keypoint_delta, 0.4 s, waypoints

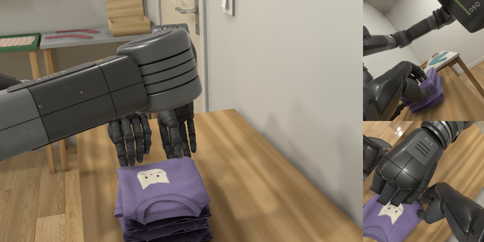R -29 398 829, 17 74 -65, -18 67 72, 25, tips 15 27 124, 21 67 126, 4 67 125, -13 67 122, -27 68 109. L -130 400 805, 16 75 -65, -18 67 72, 26, tips 15 -27 124, 21 -68 125, 4 -67 125, -13 -66 122, -28 -68 109. Base. Camera 489, -2 37 93, 100 5 0

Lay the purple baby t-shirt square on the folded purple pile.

R497496512500504503501498497t500500500i500500500m500499500r500500500l500501500 L498497512500497497499503503t500500500i500502500m500501500r500499500l500500500 B500500500
